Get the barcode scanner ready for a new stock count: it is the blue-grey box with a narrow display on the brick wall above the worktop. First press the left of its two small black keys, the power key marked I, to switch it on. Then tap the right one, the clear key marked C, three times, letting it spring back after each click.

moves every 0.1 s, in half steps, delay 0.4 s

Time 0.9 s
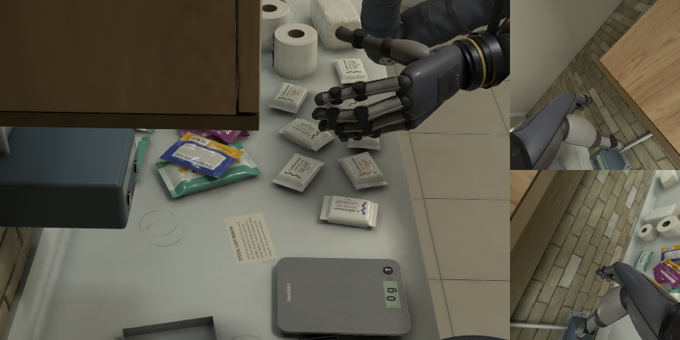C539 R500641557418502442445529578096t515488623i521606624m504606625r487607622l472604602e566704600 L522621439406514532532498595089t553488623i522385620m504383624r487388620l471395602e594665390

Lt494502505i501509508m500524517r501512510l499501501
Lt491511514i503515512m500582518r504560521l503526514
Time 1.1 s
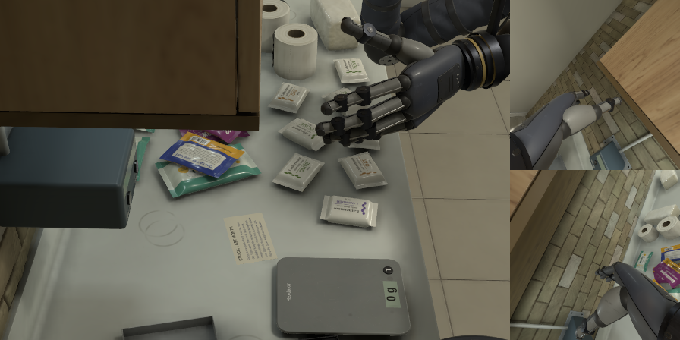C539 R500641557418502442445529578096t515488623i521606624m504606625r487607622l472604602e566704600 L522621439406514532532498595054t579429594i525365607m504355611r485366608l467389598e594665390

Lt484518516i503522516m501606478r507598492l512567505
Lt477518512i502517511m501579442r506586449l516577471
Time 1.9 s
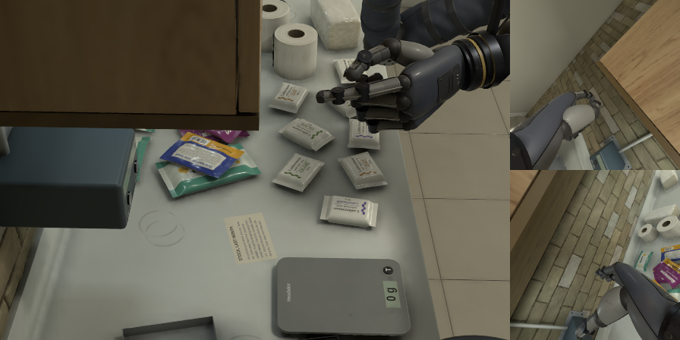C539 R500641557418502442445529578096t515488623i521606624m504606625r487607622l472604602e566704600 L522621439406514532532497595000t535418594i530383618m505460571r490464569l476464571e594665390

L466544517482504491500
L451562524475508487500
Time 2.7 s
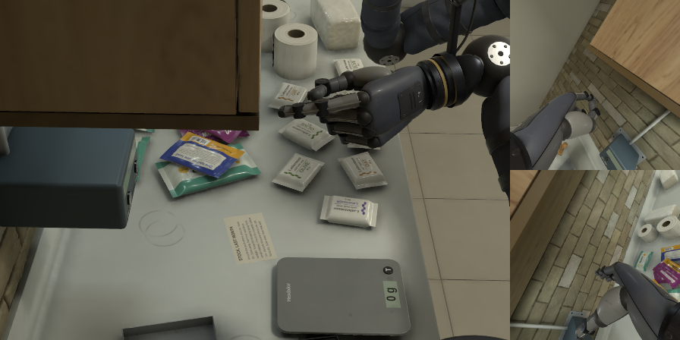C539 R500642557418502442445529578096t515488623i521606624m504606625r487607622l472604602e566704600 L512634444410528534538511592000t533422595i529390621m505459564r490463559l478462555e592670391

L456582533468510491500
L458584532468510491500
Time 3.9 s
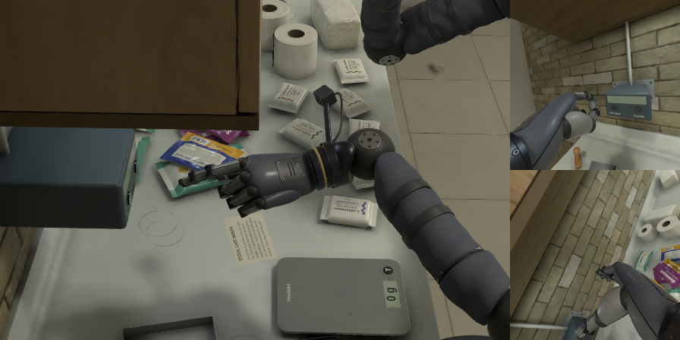C539 R500641557418502443445530578096t515488623i521606624m504606625r487607622l472604602e566704600 L485688464425564515560557556000t533422595i529390621m505459564r490463559l478462555e580688405

L500502500
hold
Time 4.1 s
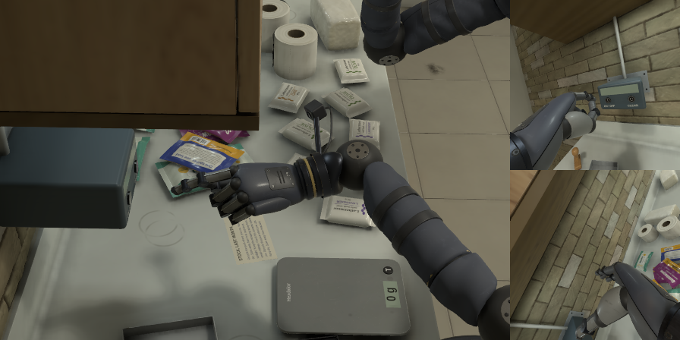C539 R500642557418502443445529578096t515488623i521606624m504606625r487607622l472604602e566704600 L483694466426566512561560551000t533422595i529390621m505459564r490463559l478462555e579690407

hold
L490502501
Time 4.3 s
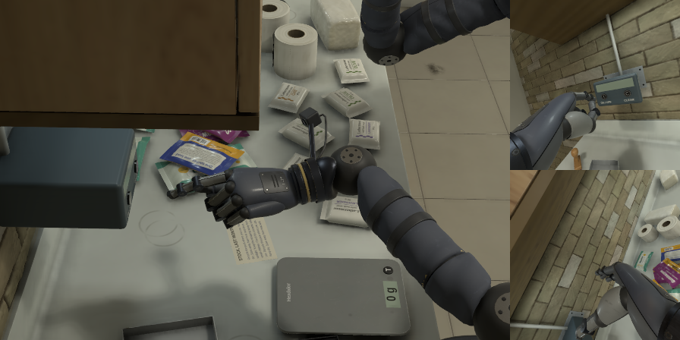C539 R500641557418502442445530578096t515488623i521606624m504606625r487607622l472604602e566704600 L481698467426567509563563546000t533422595i529390621m505459564r490463559l478462555e578690408

L475506502
L463508502
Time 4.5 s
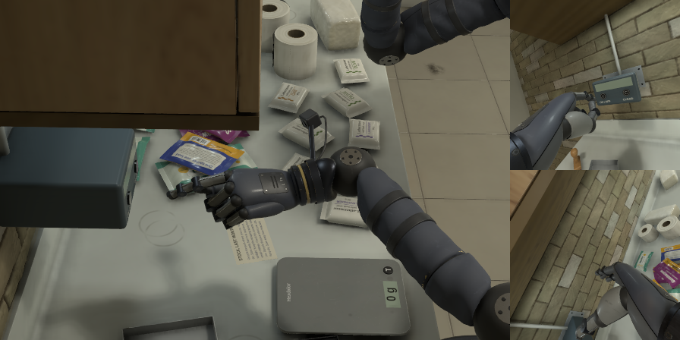C539 R500641557418502442445529578096t515488623i521606624m504606625r487607622l472604602e566704600 L481698468427567509563563546000t533422595i529390621m505459564r490463559l478462555e578690408

L457510503
L463508502
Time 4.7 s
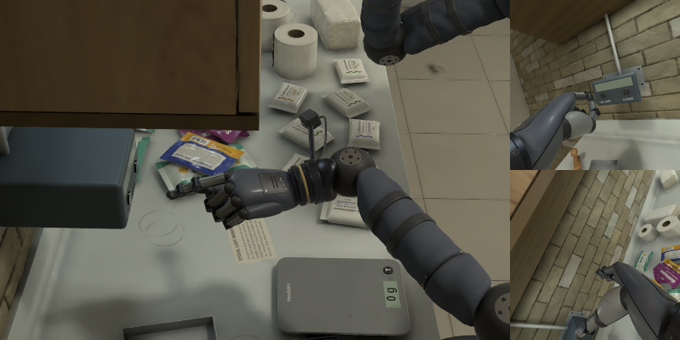C539 R500641557418502442445529578096t515488623i521606624m504606625r487607622l472604602e566704600 L481698468427567509563563546000t533422595i529390621m505459564r490463559l478462555e578690408

L472504503
L481500500
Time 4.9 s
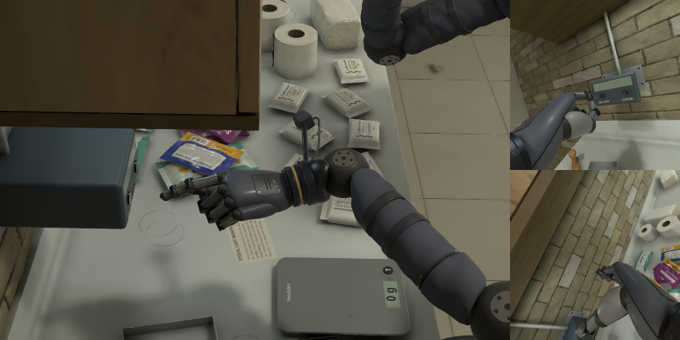C539 R500641557418502442445529578096t515488623i521606624m504606625r487607622l472604602e566704600 L477699468427567509563562546000t533422595i529390621m505459564r490463559l478462555e577691409

L487500500e491494505
L489500499
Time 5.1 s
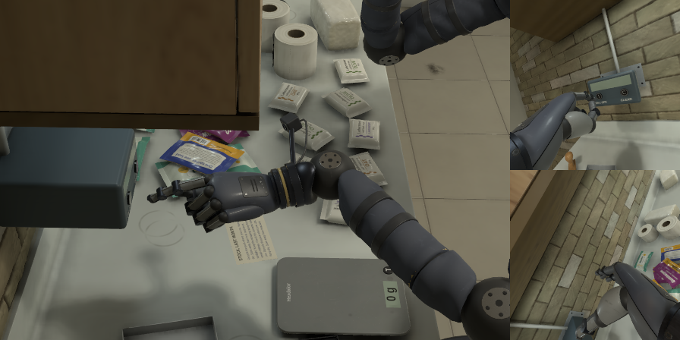C539 R500642557418502443445530578096t515488623i521606624m504606625r487607622l472604602e566704600 L473700468427567510563562546000t533422595i529390621m505459564r490463559l478462555e575691411

L489500499
L490500501
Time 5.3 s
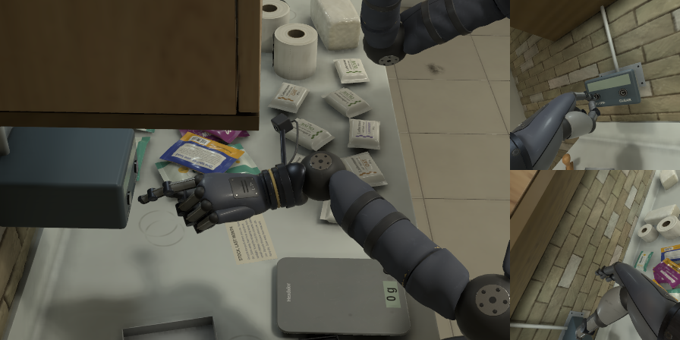C539 R500642557418502442445530578096t515488623i521606624m504606625r487607622l472604602e566704600 L470701468427567509563562546000t533422595i529390621m505459564r490463559l478462555e574692413

L490500501
L492500501
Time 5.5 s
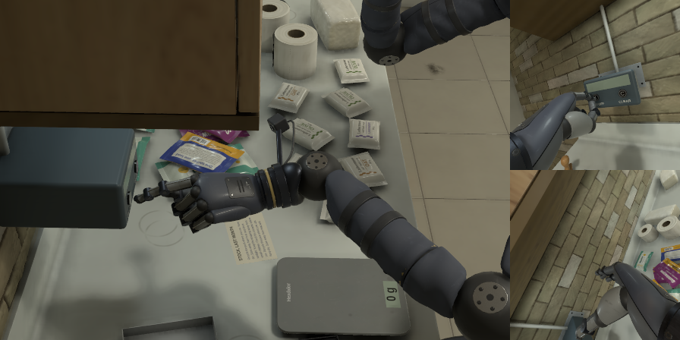C539 R500641557418502442445529578096t515488623i521606624m504606625r487607622l472604602e566704600 L469701468427567509563563546000t533422595i529390621m505459564r490463559l478462555e573691414

hold
Li501498499
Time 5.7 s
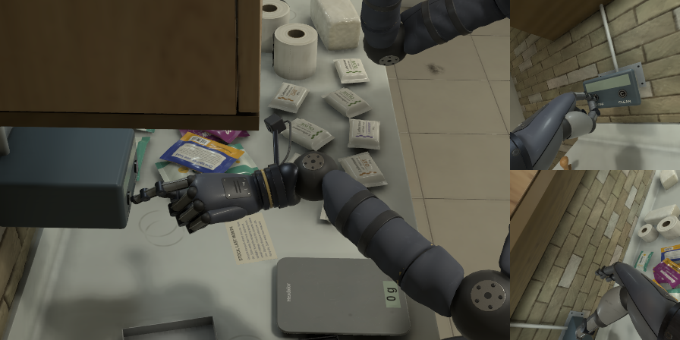C539 R500641557418502442445529578096t515488623i521606624m504606625r487607622l472604602e566704600 L467701468427567509563562546000t533422595i529390621m505459564r490463559l478462555e572691414

Li502497499
hold
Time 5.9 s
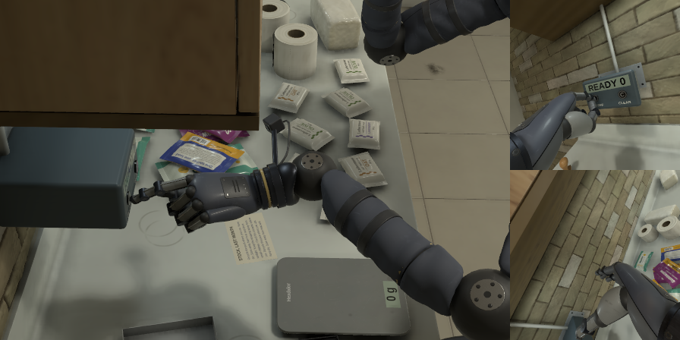C539 R500641557418502442445529578096t515488623i521606624m504606625r487607622l472604602e566704600 L467700468426567509563563546000t533422595i528392622m505459564r490463559l478462555e572691415

L503502501i502496499
L517502501
L524500515i502496499
L523500539i500499500
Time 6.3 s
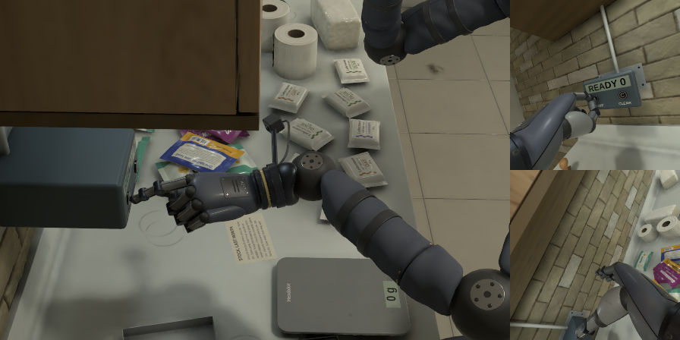C539 R500641557418502442445529578096t515488623i521606624m504606625r487607622l472604602e566704600 L467700468426566509562563546000t533422595i528392622m505459564r490463559l478462555e572691415

L516500562i499502500e476512537
L508500577i499502500e468512550
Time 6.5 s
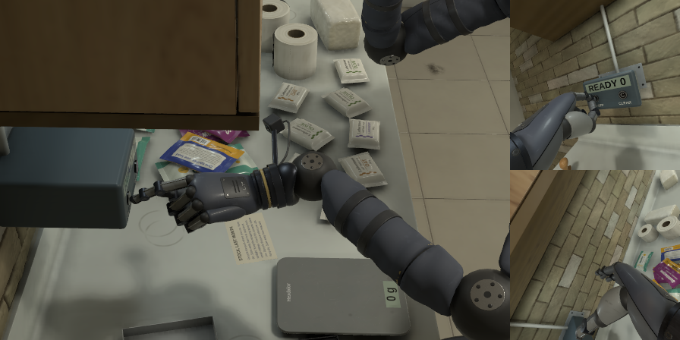C539 R500641557418502442445529578096t515488623i521606624m504606625r487607622l472604602e566704600 L467700468426567509562563546000t533422595i528391622m505459564r490463559l478462555e572691415

L497500570e470510550
L492500547e477508539
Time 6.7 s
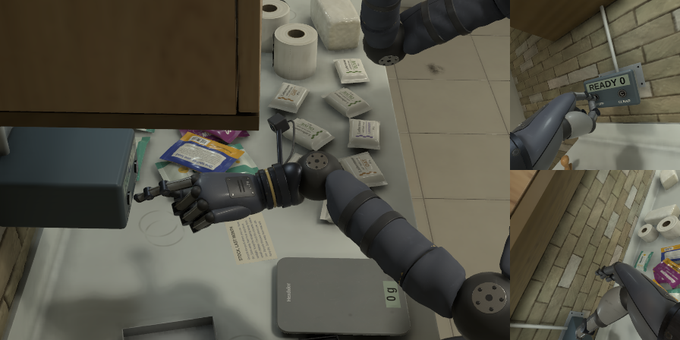C539 R500642557418502442445530578096t515488623i521606624m504606625r487607622l472604602e566704600 L470701469426567509563563546000t533422595i530388621m505459564r490463559l478462555e573692414

L488500521e486502521
L487500506
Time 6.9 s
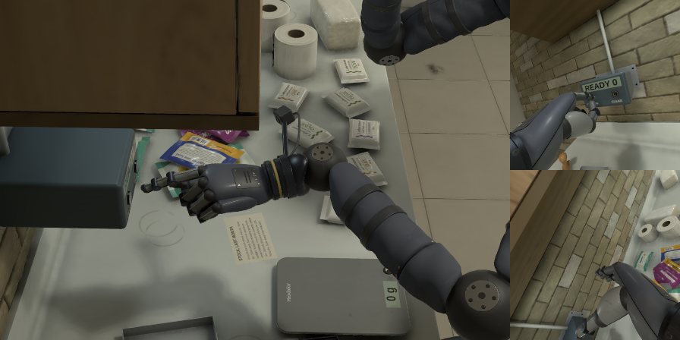C539 R500641556418502442445529578096t515488623i521606624m504606625r487607622l472604602e566704600 L472701475426567509563563546000t533422595i529389621m505459564r490463559l478462555e571693418

L485500500
L487500500
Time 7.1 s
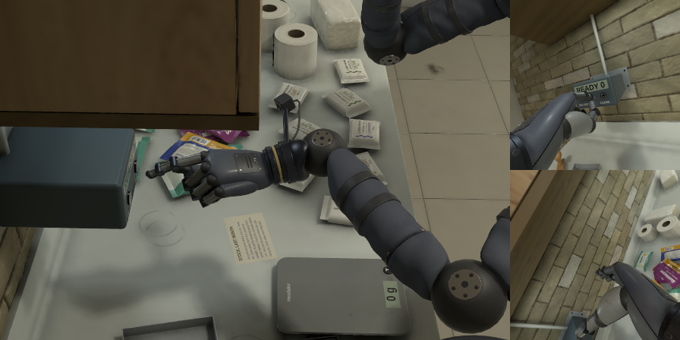C539 R500641557418502442445530578096t515488623i521606624m504606625r487607622l472604602e566704600 L471701483426567509563563546000t533422595i529390621m505459564r490463559l478462555e567694423

L487500500
L487500500
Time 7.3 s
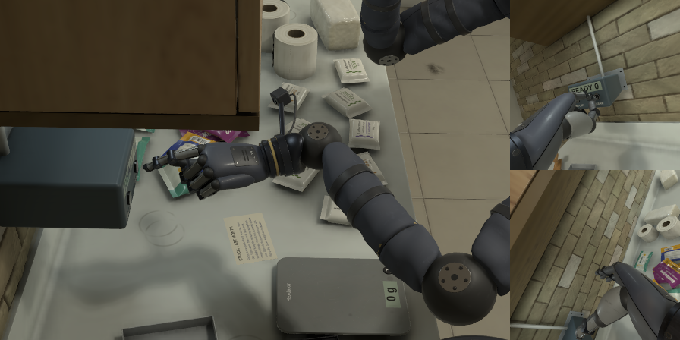C539 R500642557418502442445530578096t515488623i521606624m504606625r487607622l472604602e566704600 L470701486427567509563563546000t533422595i529390621m505459564r490463559l478462555e566695426

L498502501i501500500
L515502500i501499500
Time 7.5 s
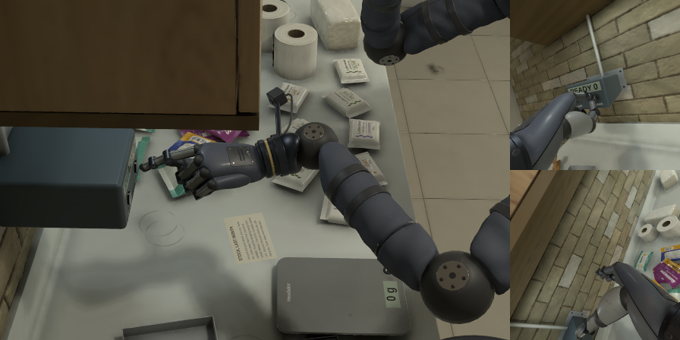C539 R500641556418502442445529578096t515488623i521606624m504606625r487607622l472604602e566704600 L469701486427567509563563546000t533422595i529390621m505459564r490463559l478462555e565695426

L516502499
R500500500 L504500499
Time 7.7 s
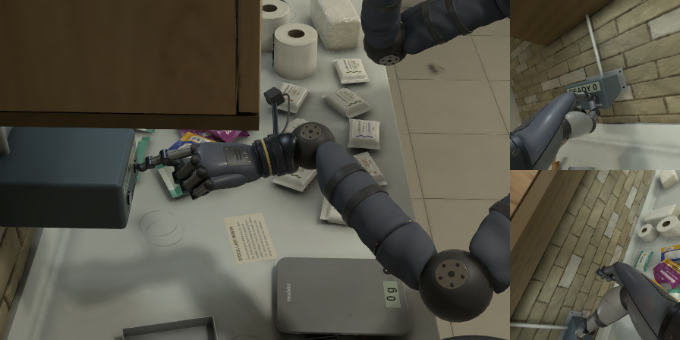C539 R500641557418502442445529578096t515488623i521606624m504606625r487607622l472604602e566704600 L468700486426567509563563546000t533422595i528391621m505459564r490463559l478462555e565694427

L492498501
L488498502
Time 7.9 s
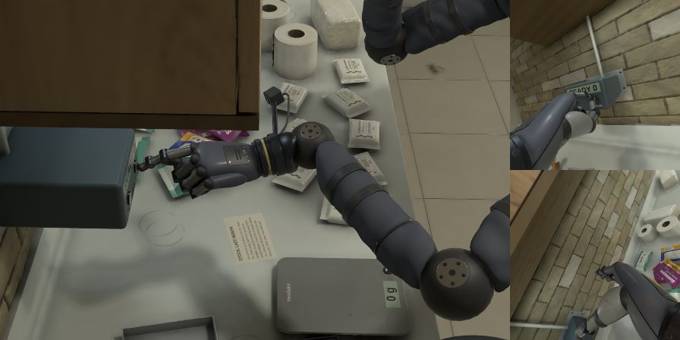C539 R501641557418501442445529578096t515488623i521606624m504606625r487607622l472604602e566704600 L468700486426567509562563546000t533422595i528391621m505459564r490463559l478462555e565695427

L487500500
L487502500
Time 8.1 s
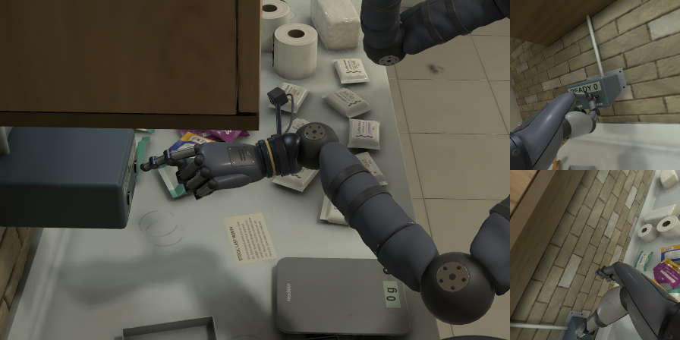C539 R500642557418502442445530578096t515488623i521606624m504606625r487607622l472604602e566704600 L469701486426567509563563546000t533422595i529390621m505459564r490463559l478462555e566695426

L497504499
L514504498i501498499e505498490
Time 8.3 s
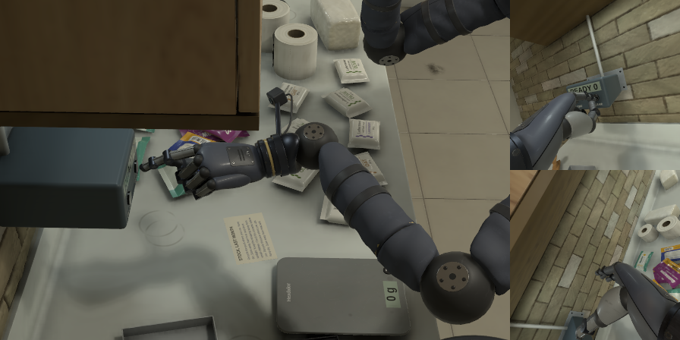C539 R500641557418502443445529578096t515488623i521606624m504606625r487607622l472604602e566704600 L469700486426567509563563546000t533422595i529390621m505459564r490463559l478462555e565695427

L516504499i501498499e505496488
L502502499
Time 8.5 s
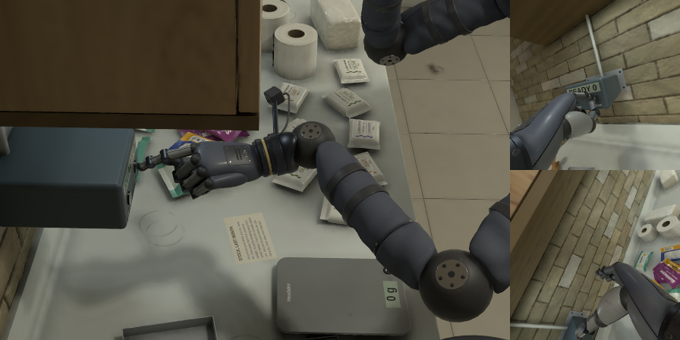C539 R500641557418502442445529578096t515488623i521606624m504606625r487607622l472604602e566704600 L468700486426567509563563546000t533422595i528391622m505459564r490463559l478462555e565695427

L492498501500500500500
L490498501
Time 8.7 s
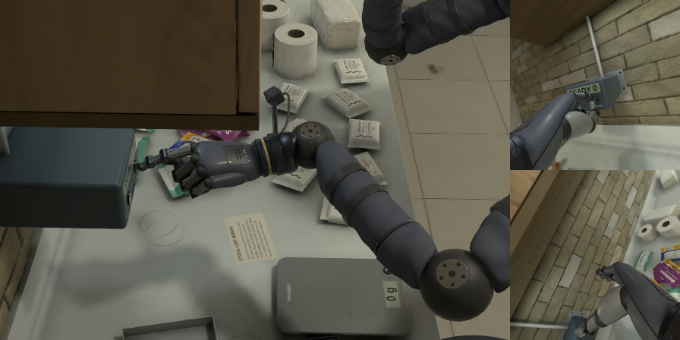C539 R501641557418501442445529578096t515488623i521606624m504606625r487607622l472604602e566704600 L468700486426567509562563546000t533422595i528392622m505459564r490463559l478462555e565695427

L488500502
L485500500
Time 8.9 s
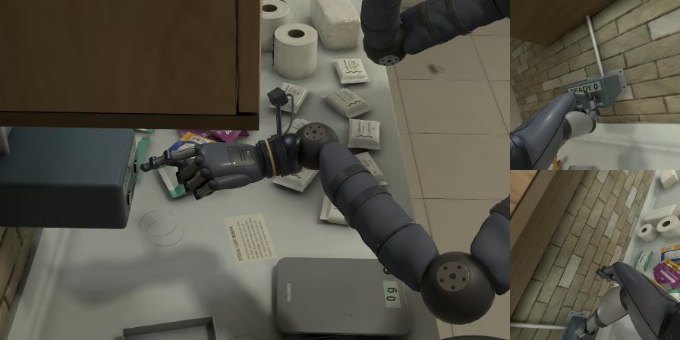C539 R500642557418502442445530578096t515488623i521606624m504606625r487607622l472604602e566704600 L469701486426567509563563546000t533422595i529390621m505459564r490463559l478462555e565695426

L500502500
L520504498i501499500
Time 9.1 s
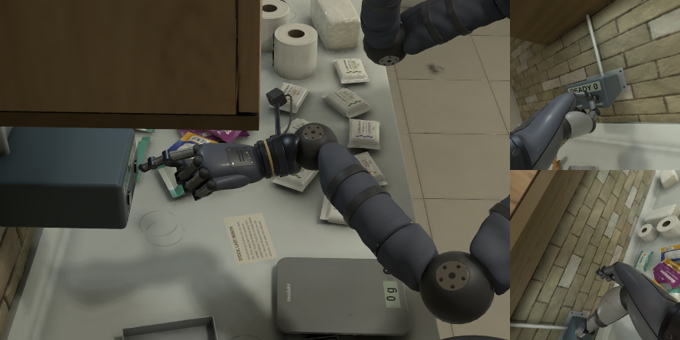C539 R500641557418502442445529578096t515488623i521606624m504606625r487607622l472604602e566704600 L469701486426567509563563546000t533422595i529390621m505459564r490463559l478462555e565695426

L525504498
L516500499
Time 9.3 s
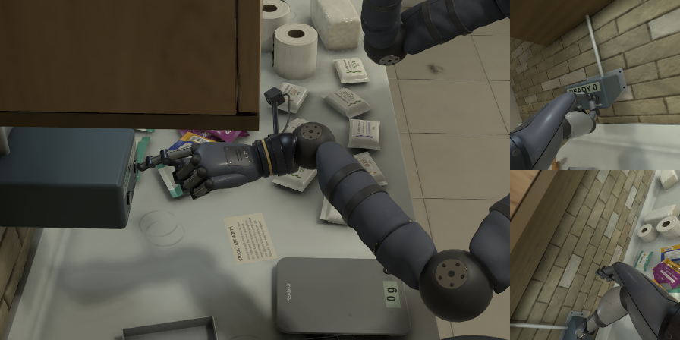C539 R500641557418502442445529578096t515488623i521606624m504606625r487607622l472604602e566704600 L468700486426567509563563546000t533422595i529390621m505459564r490463559l478462555e565694427

hold
hold
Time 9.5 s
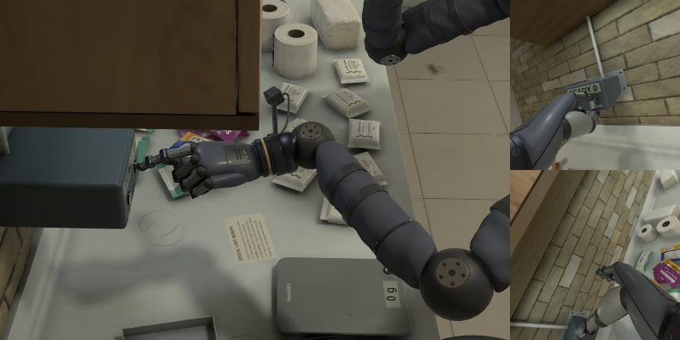C539 R501641557418501442445529578096t515488623i521606624m504606625r487607622l472604602e566704600 L468700486426566509562563546000t533422595i528391621m505459564r490463559l478462555e565695427

L504500501
L527498498e508498487
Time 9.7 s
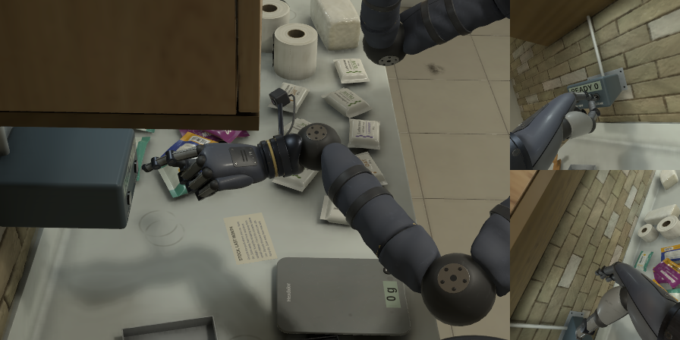C539 R500642557418502442445530578096t515488623i521606624m504606625r487607622l472604602e566704600 L470701486426567509563563546000t533422595i529390621m505459564r490463559l478462555e566695426

L559494496e519500475
L589492495e529506466
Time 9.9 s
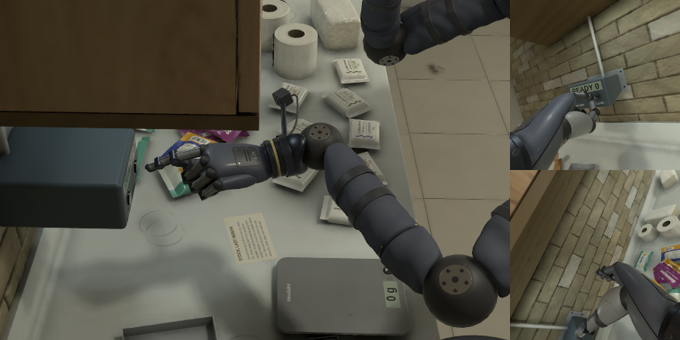C539 R500641557418502442445529578096t515488623i521606624m504606625r487607622l472604602e566704600 L471701486426567509563563546000t533422595i529390621m505459564r490463559l478462555e566695425

L605492493e533508464
L605490493e534508468
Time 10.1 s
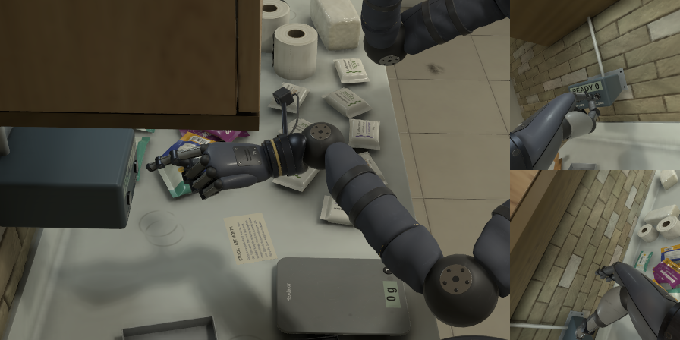C539 R500641557418502442445529578096t515488623i521606624m504606625r487607622l472604602e566704600 L472701486426567509563563546000t533422595i529390621m505459564r490463559l478462555e566696425

L597492494e529506474
L575494497
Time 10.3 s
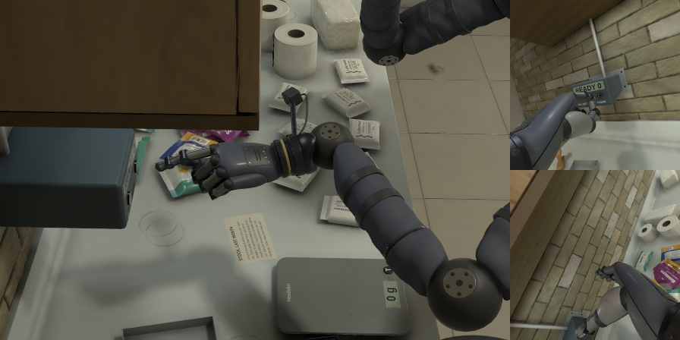C539 R500642557418502442445530578096t515488623i521606624m504606625r487607622l472604602e566704600 L477700486426567509563563546000t533422595i529390621m505459564r490463559l478462555e568695423

L554496497
L527498498
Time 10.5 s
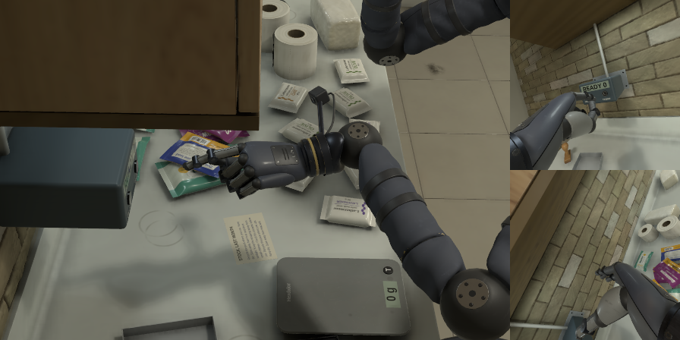C539 R500642557418502442445529578096t515488623i521606624m504606625r487607622l472604602e566704600 L488699485426567509563563546000t533422595i529390621m505459564r490463559l478462555e572696419

L508500499
hold
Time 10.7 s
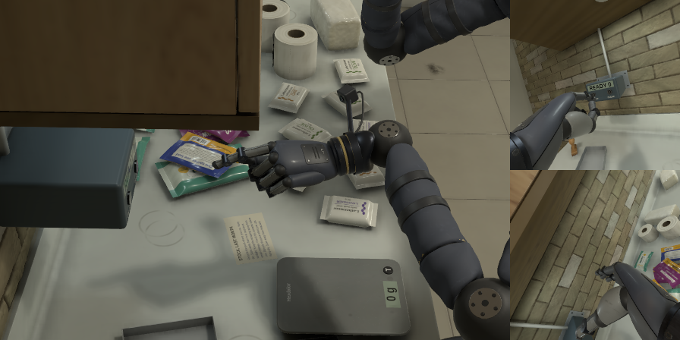C539 R500641557418502442445529578096t515488623i521606624m504606625r487607622l472604602e566704600 L499698484426567509563563546000t533422595i529390621m505459564r490463559l478462555e575697416

hold
L500500500
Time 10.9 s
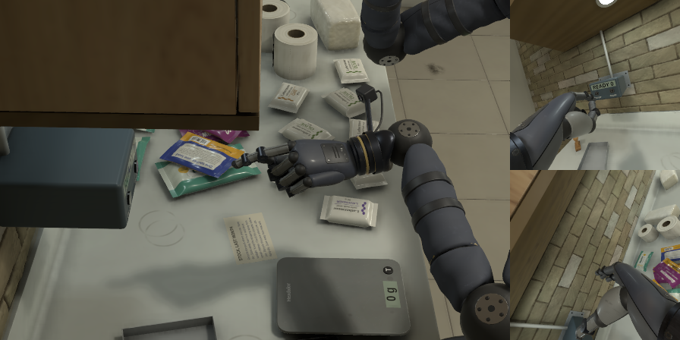C539 R500641557418502442445529578096t515488623i521606624m504606625r487607622l472604602e566704600 L505697484426567510563563546000t533422595i529390621m505459564r490463559l478462555e577698414

hold
hold
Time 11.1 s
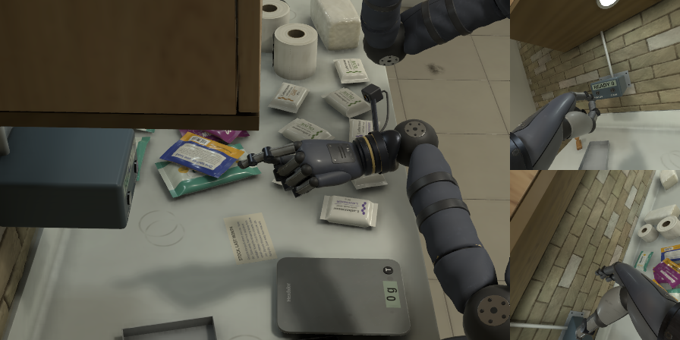C539 R500641557418502442445529578096t515488623i521606624m504606625r487607622l472604602e566704600 L506697484426567509563563546000t533422595i529390621m505459564r490463559l478462555e577698414

hold
hold
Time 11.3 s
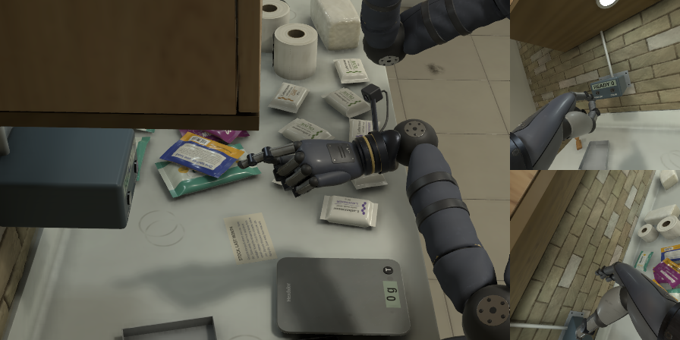C539 R500642557418502442445530578096t515488623i521606624m504606625r487607622l472604602e566704600 L506697484426567509563563546000t533422595i529390621m505459564r490463559l478462555e577698414

hold
hold
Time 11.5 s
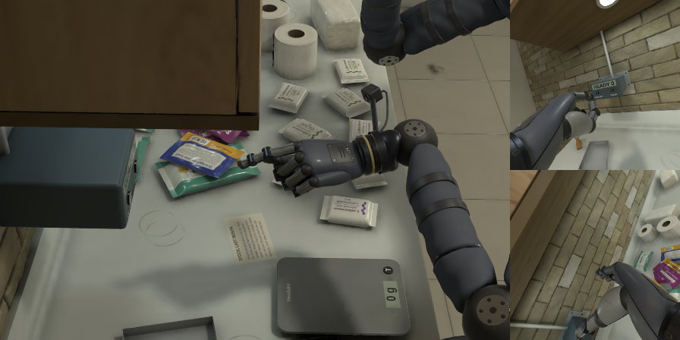C539 R500641557418502442445529578096t515488623i521606624m504606625r487607622l472604602e566704600 L506697484426567509563563546000t533422595i529390621m505459564r490463559l478462555e577698414

hold
hold
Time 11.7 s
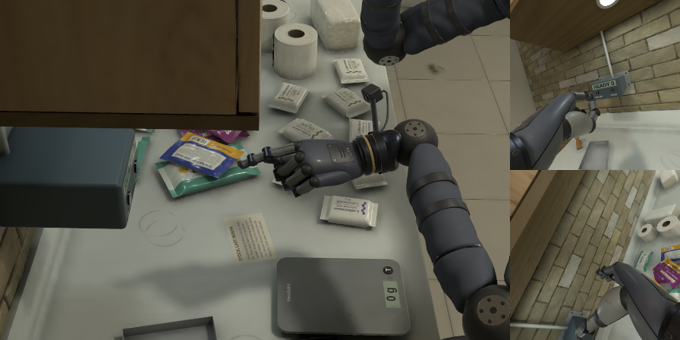C539 R500641557418502442445529578096t515488623i521606624m504606625r487607622l472604602e566704600 L506697484426567509563563546000t533422595i529390621m505459564r490463559l478462555e577698414

hold
hold
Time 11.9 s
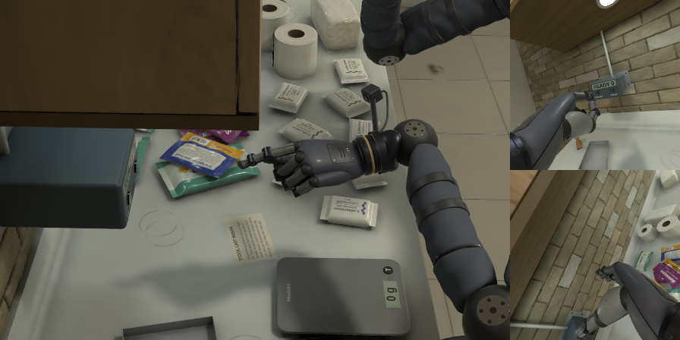C539 R500641557418502442445529578096t515488623i521606624m504606625r487607622l472604602e566704600 L506697484426567509563563546000t533422595i529390621m505459564r490463559l478462555e577698414

done
